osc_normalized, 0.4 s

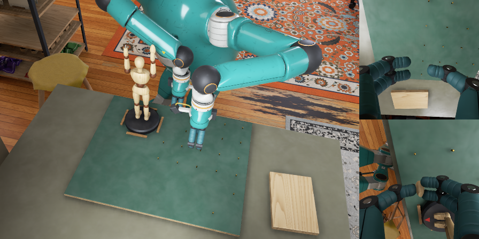R 268 211 66, 0 1 -100, 88 47 0, 5, tips 0 -12 129, 12 10 130, -12 11 131. L 417 416 194, 0 0 -100, -86 -52 0, 24, tips 0 21 129, 12 -20 131, -12 -20 131. Base. Camera 940 777 990, -51 -42 -75, -68 73 5

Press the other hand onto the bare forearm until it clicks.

[0.026, -0.307, 0.488, 0.000, -0.011, 0.010, 1.00, 0.000, 0.000, 0.000, 0.000, 0.000, 0.000, 0.000, 0.000, 0.000, 0.000, 0.000, 0.000, 0.000, 0.000, 0.000, 0.63, 0.000, 0.000, 0.000, 0.000, 0.000, 0.000, 0.000, 0.000, 0.000, 0.000, 0.000, 0.000]
